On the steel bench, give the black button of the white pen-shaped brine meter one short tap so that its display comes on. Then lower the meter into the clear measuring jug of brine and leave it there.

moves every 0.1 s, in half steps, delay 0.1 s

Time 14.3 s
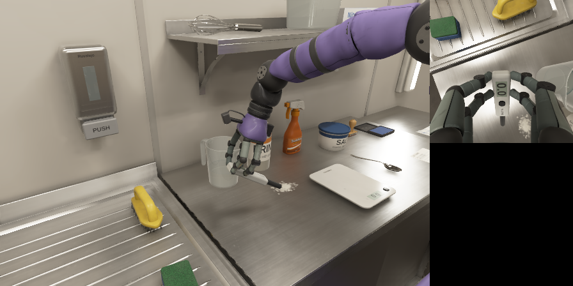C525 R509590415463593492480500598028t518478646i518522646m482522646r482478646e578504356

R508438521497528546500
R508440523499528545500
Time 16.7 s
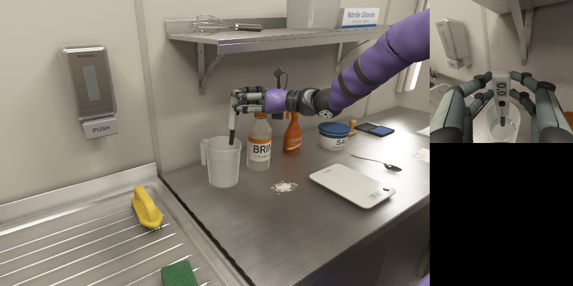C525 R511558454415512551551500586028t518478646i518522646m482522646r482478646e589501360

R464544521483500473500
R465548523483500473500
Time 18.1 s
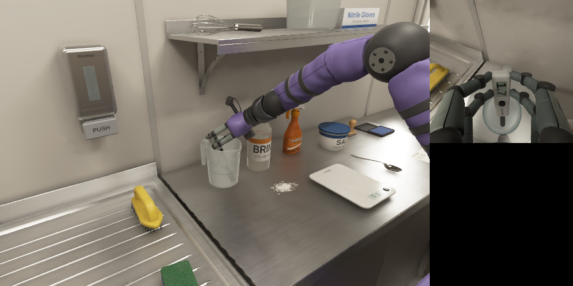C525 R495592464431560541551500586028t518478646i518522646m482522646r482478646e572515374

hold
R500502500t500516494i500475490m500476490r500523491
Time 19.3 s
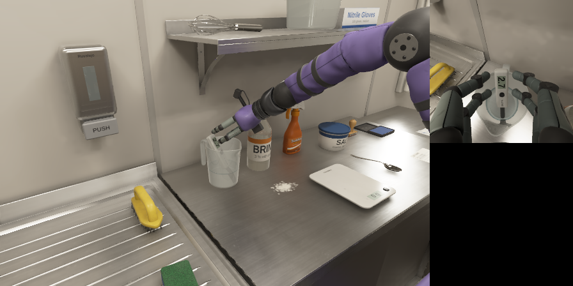C525 R502584460431560541551500586038t518473646i518527647m482527647r482473646e578508368

R565466460t500487500i500513500m500513500r500487500
R562474462t500484500i500517500m500517500r500483500
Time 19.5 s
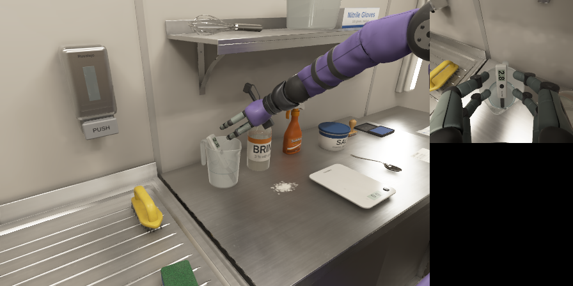C525 R509579456431560541551500586043t518470647i518530647m482530647r482470646e584504363

R555478467t500483500i500518500m500518500r500482500
R545484474t500483500i500518500m500518500r500482500
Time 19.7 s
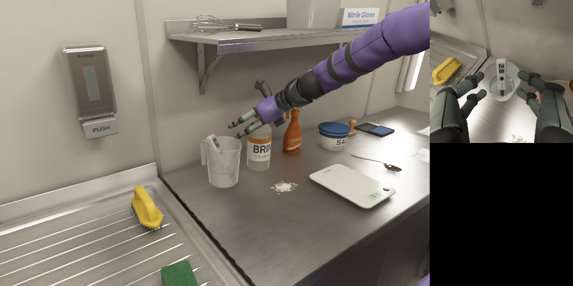C525 R516576451431560541551500586063t518460647i518539647m482539647r482461647e590500359

R534490479t500483500i500518500m500518500r500482500
R517496490t500486500i500518500m500518500r500482500
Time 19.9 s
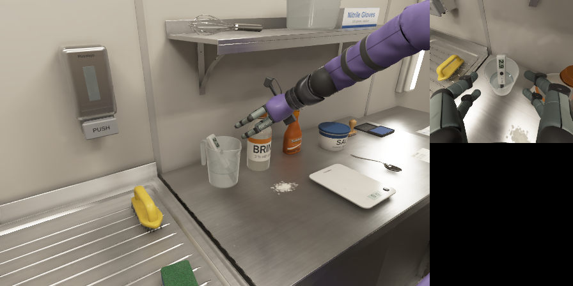C525 R521574448431560541551500586086t518449647i518551647m482551647r482449647e594498355

R505500497t500483500i500517500m500517500r500482500
Rt500489500i500511499m500511499
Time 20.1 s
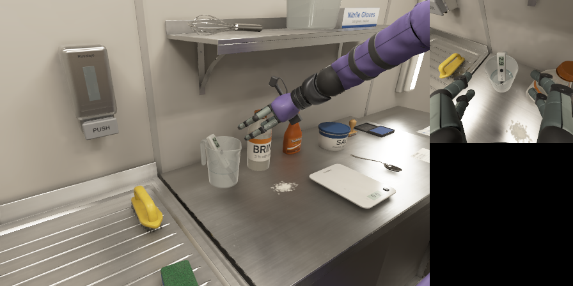C525 R524574447431560541551500586108t518438647i518563647m482563647r482438647e596497354

Rt500493500
hold
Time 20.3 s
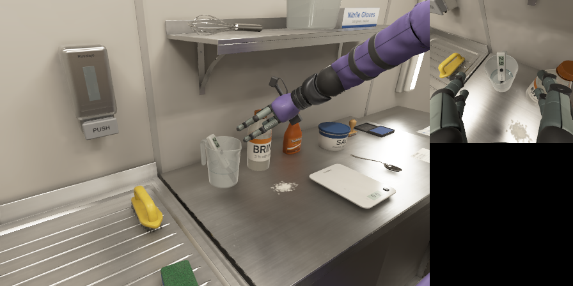C525 R524574447431560541551500586126t518428647i518573647m482573647r482426647e596497354

Ri500501500m500501500
hold
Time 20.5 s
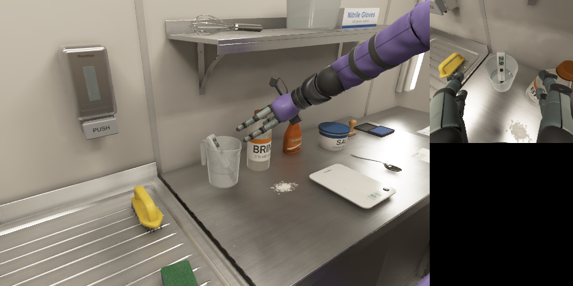C525 R524574447431560541551500586126t518426647i518573646m482573646r482425647e596497354

hold
hold
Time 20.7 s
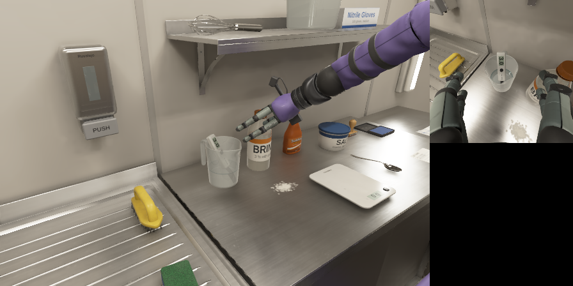C525 R524574447431560541551500586126t518426647i518574646m482574646r482426647e596497354

hold
hold
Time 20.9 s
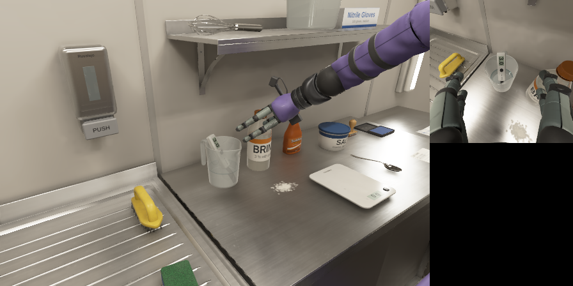C525 R524574447431560541551500586126t518426647i518574646m482574646r482426647e596497354

hold
hold
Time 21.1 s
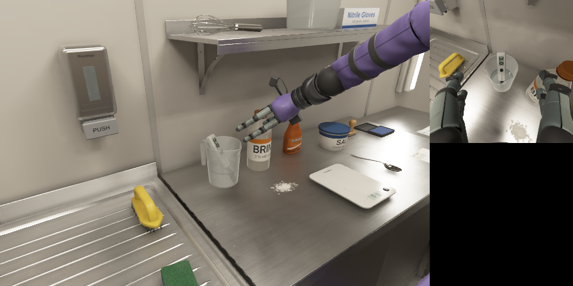C525 R524574447431560541551500586126t518426647i518574647m482574646r482426647e596497354

hold
hold
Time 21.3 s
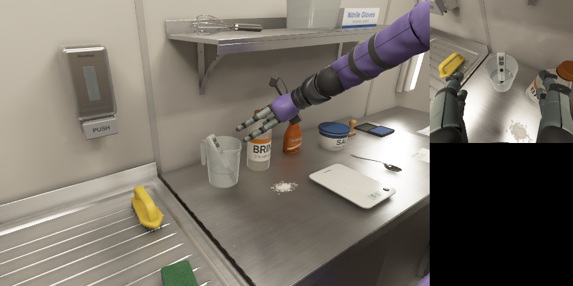C525 R524574447431560541551500586126t518426647i518574647m482574646r482426647e596497354

hold
